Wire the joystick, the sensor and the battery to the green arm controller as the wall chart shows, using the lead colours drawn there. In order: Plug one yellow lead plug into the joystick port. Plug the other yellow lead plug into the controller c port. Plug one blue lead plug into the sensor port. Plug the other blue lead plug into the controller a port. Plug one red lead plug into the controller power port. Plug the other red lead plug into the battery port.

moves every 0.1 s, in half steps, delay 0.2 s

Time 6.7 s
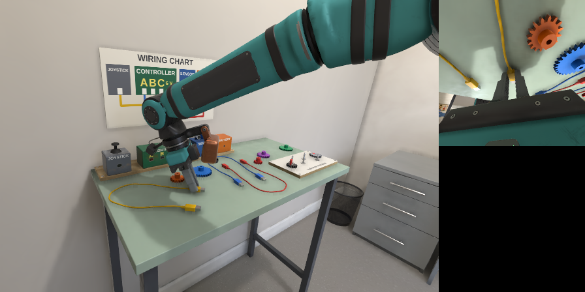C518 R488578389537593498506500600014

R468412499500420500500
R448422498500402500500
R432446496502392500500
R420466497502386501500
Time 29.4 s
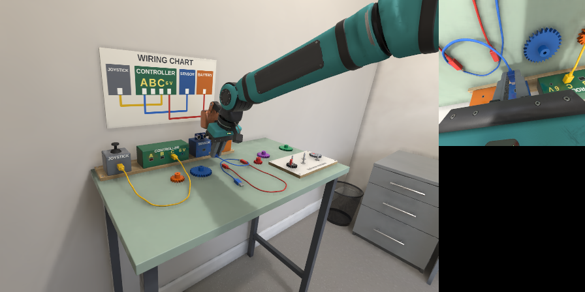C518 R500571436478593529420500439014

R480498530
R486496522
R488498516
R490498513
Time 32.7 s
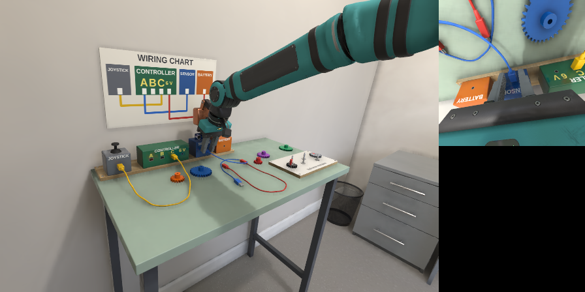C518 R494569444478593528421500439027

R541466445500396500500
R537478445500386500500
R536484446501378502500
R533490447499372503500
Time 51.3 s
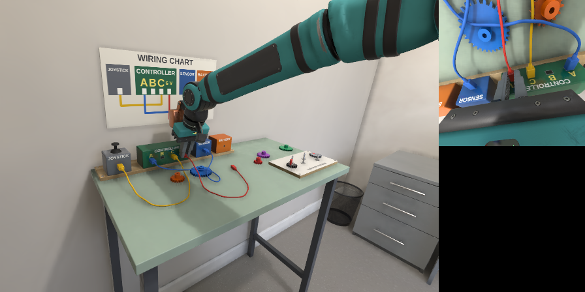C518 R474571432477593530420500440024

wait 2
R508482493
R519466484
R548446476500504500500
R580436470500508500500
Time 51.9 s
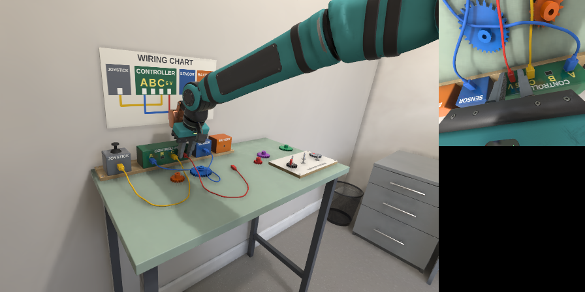C518 R474571431477593530420500440024

R616446475500514500500
R642462483500518500500
R657482494500522500500
R661496498500524500500
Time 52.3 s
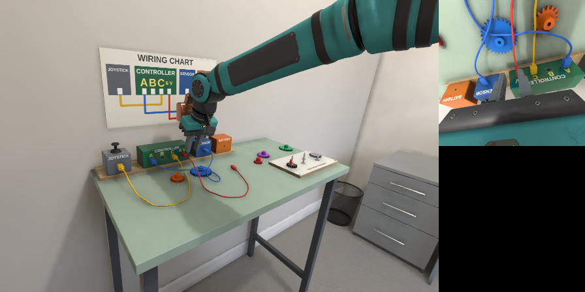C518 R486563428478593531418500443024

R651510501500522500500
R634520501501520498500
R605526501
R574526500499510497500
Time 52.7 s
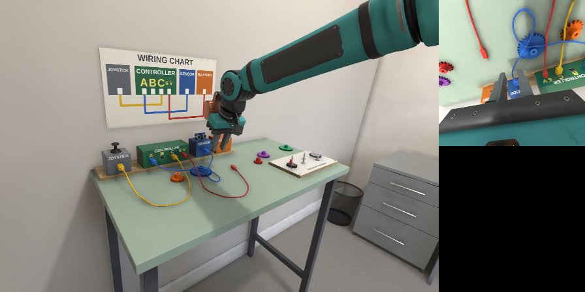C518 R508562427481592533412499453024

R545520500
hold
hold
hold
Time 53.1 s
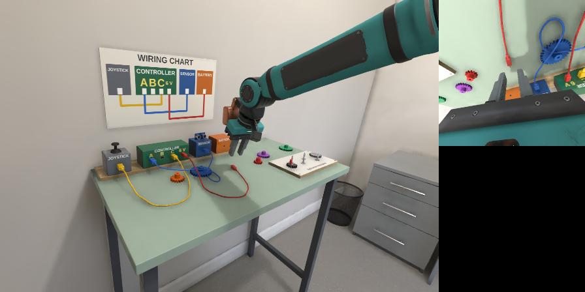C518 R520566428484593534410500457024

hold
R499512502500502500500
R497528505502504501500
R496546509500508500500
R495554511500508500500
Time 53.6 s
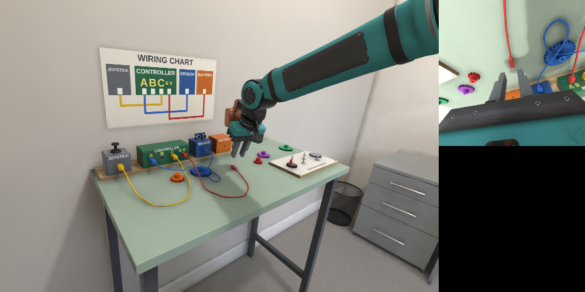C518 R520567428484593534409500458024

R496552509
R498544506500504500500
R498534504
R499524502502502501496
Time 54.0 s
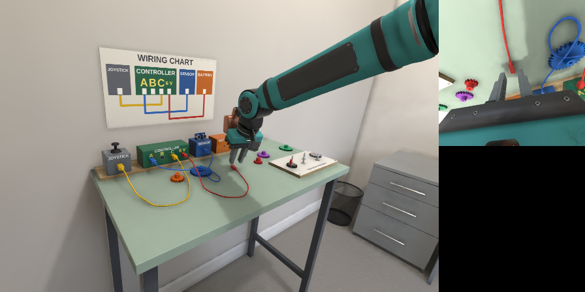C518 R519575429486593534408500461024

R499514502
R500508500
R501502498500500500500
hold
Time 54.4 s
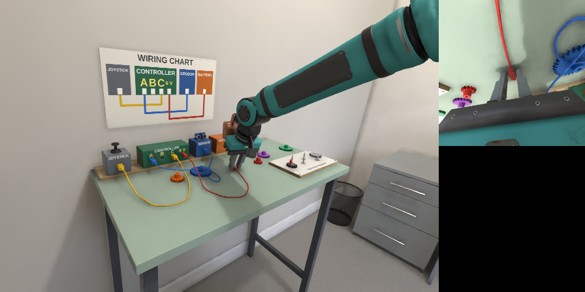C518 R519579430486593535407500462020

hold
R503498499500500500480
hold
hold
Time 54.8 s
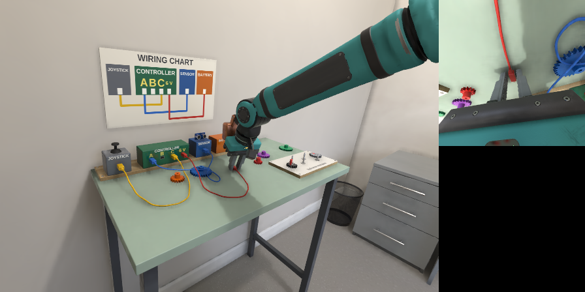C518 R519580430486593535407500462020

hold
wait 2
R501482498
R500464500500498500500
R501430503500492500500
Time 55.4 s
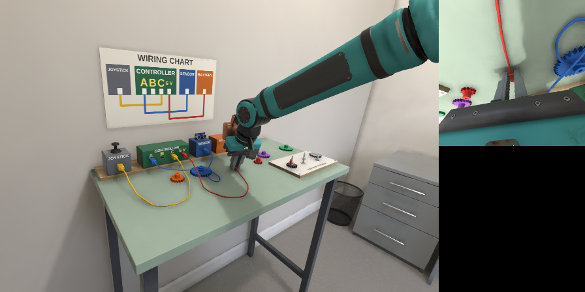C518 R519580430486593535407500462011

R504406512500484500500
R508408542500474500500
R514432572500466500500
R516476590500466500500
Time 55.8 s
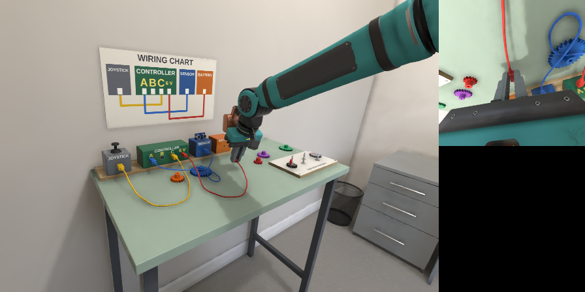C518 R519569432484593534410500457011

R517514591500468500500
R513532571502478501500
R510534550502486501500
R506520529
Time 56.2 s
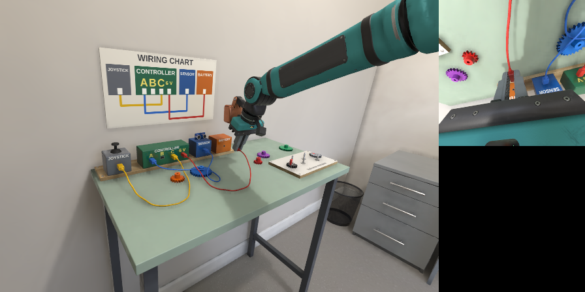C518 R521567444479593530418500442011

hold
hold
hold
R501498498
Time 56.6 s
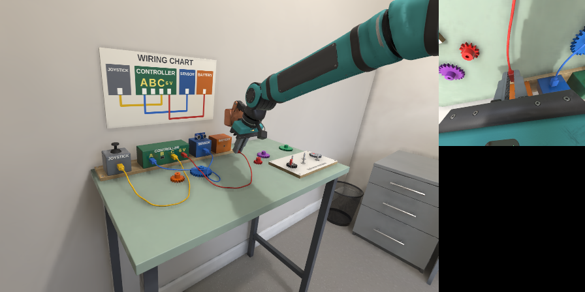C518 R522570448477593530420500440011

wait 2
R501498498
R494498508
R482500524
R470502540
R466504549
R467504548
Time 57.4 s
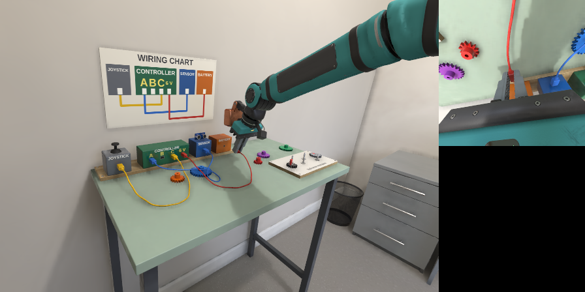C518 R521570450477593530420500440011

R472500537
R481498526
R485498516
R489496514
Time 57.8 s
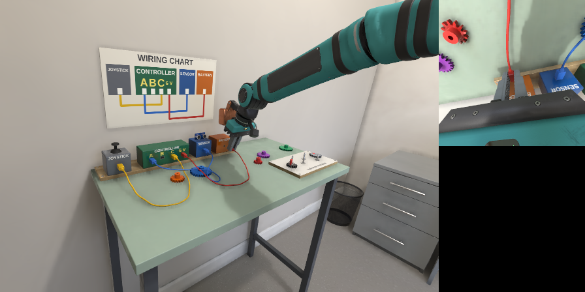C518 R516571457478593530420500440011

R490498513
R490498513
R492498511
R490498513
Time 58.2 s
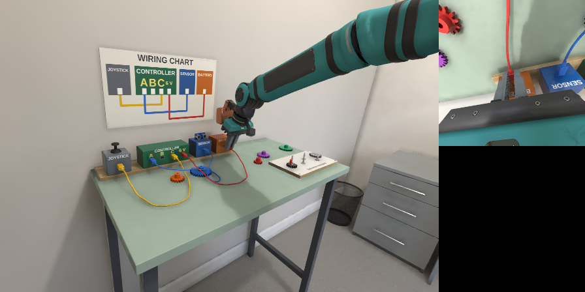C518 R514571459477593530420500440011

R490498513
R490498513
hold
hold
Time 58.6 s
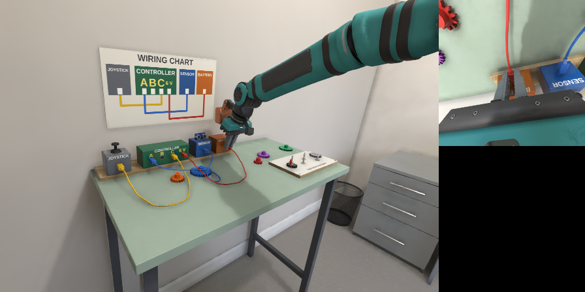C518 R513571460478593529420500440011

hold
R500498500
R502498497
R504498495
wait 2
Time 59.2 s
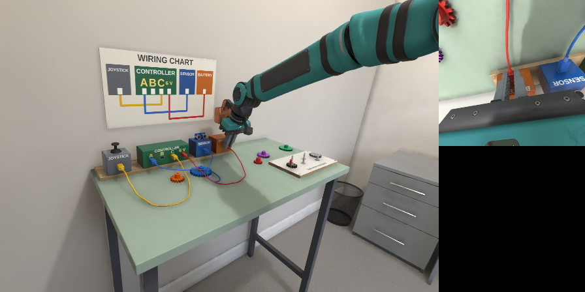C518 R513571461478593530420500440011

hold
R502498497500498500513
hold
R501498498
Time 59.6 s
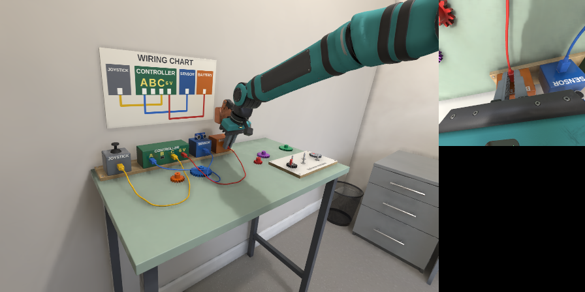C518 R513571461477592530420500440016

hold
hold
hold
hold
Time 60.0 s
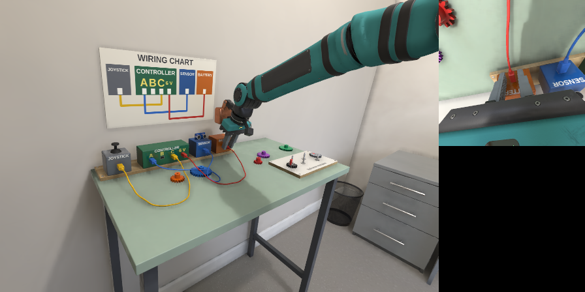C518 R513571461477593530421500439024

hold
R506484492
R511468486
R522438471
R533414457500500500540
R544396443500500500540
R550388435500500500540
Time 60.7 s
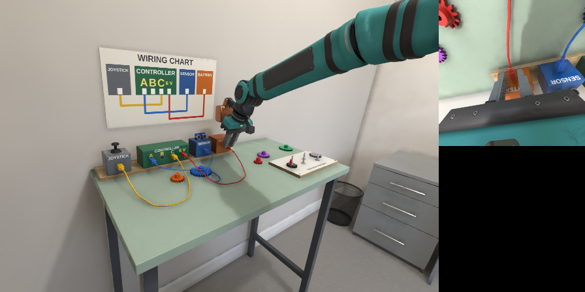C518 R515567459477593530421500439024

R551392433500500500525
R548404438
R538424451
R528446464
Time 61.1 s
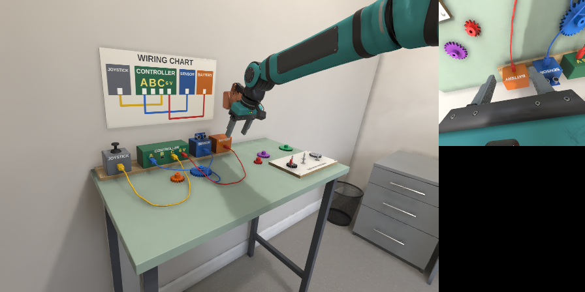C518 R521551450477592530421500439070

R517468478
R510482487
hold
hold
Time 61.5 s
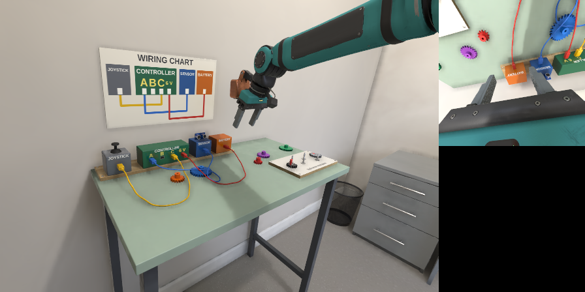C518 R526543444477592530421500439070

hold
hold
hold
hold
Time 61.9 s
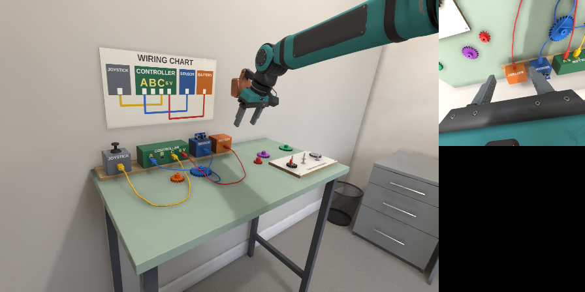C518 R526543444477593530421500439070

R500498497
hold
hold
hold
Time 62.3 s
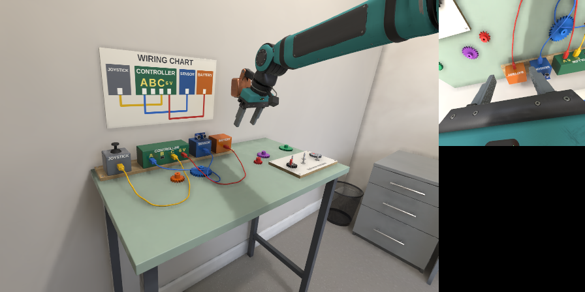C518 R526543444477593530421500439070

R501496498
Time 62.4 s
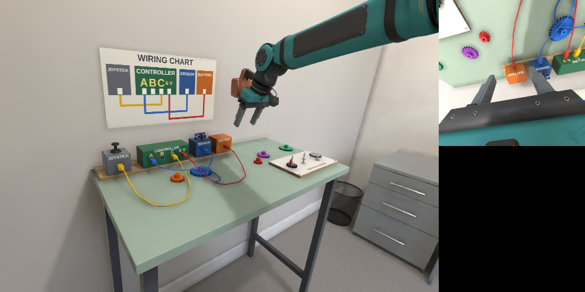C518 R526543444477593530421500439070

done
